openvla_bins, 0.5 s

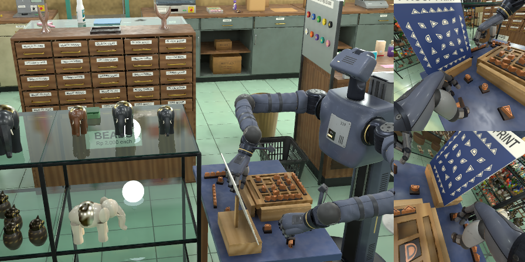R 168 229 1846, 1 92 40, -64 31 -71, 26, tips 15 26 124, 23 67 126, 6 67 126, -10 40 66, -21 39 60. L 335 346 1631, 12 56 82, 98 9 -20, 32, tips 16 -14 124, 15 -79 126, 7 -43 74, -10 -40 66, -22 -39 59. Camera 1828, 0 -91 -41

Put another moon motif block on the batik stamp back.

128 128 128 128 128 128 69 128 128 128 128 128 128 128 128 128 128 128 128 128 128 128 128 134 129 164 134 121 86 128 128 128 128 128 128 128 128 128 128 128 128 128 128 128
